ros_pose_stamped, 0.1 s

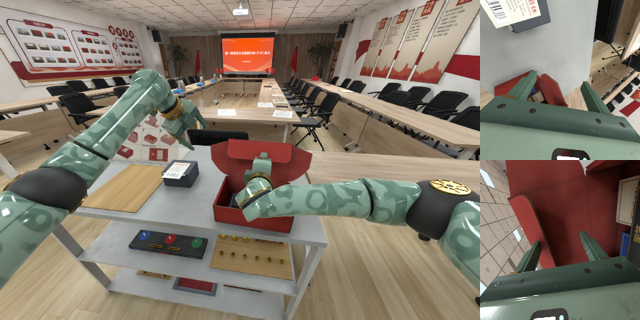R 676 -34 169, 97 -12 -23, -22 5 -97, 75. L 748 198 243, 50 -30 -81, 70 -42 58, 86. Base. Head 4 31. Camera 226 7 463, 86 7 -51, 8 -100 0
right_pose: {position: {x: 0.6756, y: -0.0338, z: 0.1690}, orientation: {x: -0.515, y: 0.591, z: -0.460, w: 0.417}}
right_gripper: {position: 0.0755}
left_pose: {position: {x: 0.7479, y: 0.1981, z: 0.2429}, orientation: {x: 0.829, y: 0.469, z: 0.150, w: 0.266}}
left_gripper: {position: 0.0862}
base: {forward: 0.0000, left: 0.0000, turn_left: 0.000}
head: {pan: 0.077, tilt: 0.538}

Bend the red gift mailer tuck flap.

right_pose: {position: {x: 0.6797, y: -0.0343, z: 0.1625}, orientation: {x: -0.517, y: 0.594, z: -0.458, w: 0.414}}
right_gripper: {position: 0.0751}
left_pose: {position: {x: 0.7483, y: 0.1980, z: 0.2428}, orientation: {x: 0.829, y: 0.469, z: 0.150, w: 0.266}}
base: {forward: -0.0001, left: -0.0001, turn_left: 0.000}
head: {pan: 0.080, tilt: 0.539}
